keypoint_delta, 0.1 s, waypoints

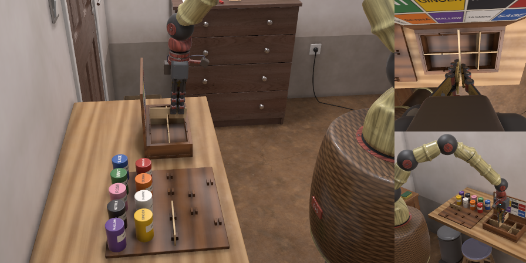R -64 700 1232, -6 100 0, -11 0 99, 3. Base. Camera 809, 0 54 84, 100 0 0

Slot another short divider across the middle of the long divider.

R501507499498501506499500497 B500499500
